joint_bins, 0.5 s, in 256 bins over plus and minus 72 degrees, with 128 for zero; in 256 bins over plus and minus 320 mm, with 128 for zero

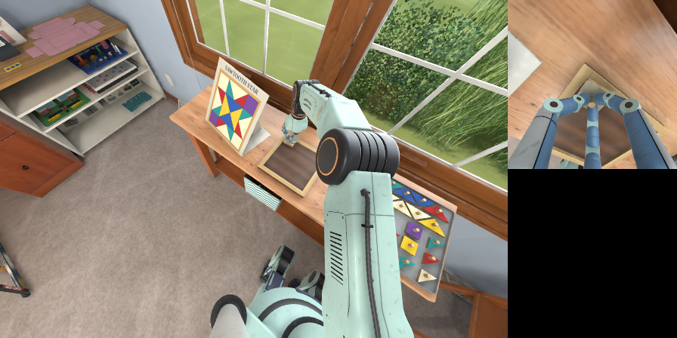R joints -36 57 51 -8 63 121, 516 396 46, 0 -1 -100, 15 -99 1, 9, tips 0 -13 147, 10 5 146, -11 7 147. Torso joints 150. Base. Camera 32 247 689, 35 27 -90, 60 -80 0

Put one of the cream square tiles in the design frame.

128 128 128 128 128 128 37 128 126 128 130 129 128 126 129 128 128 128 128 128
